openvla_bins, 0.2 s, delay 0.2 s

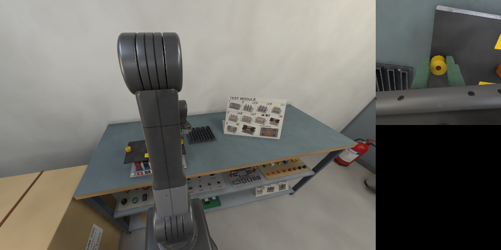R -39 97 737, 0 79 61, -91 26 -33, 25. Base. Head -11 38. Camera 684, 0 -79 -62

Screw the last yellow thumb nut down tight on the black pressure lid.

128 128 128 128 128 128 86 128 128 128 128 128
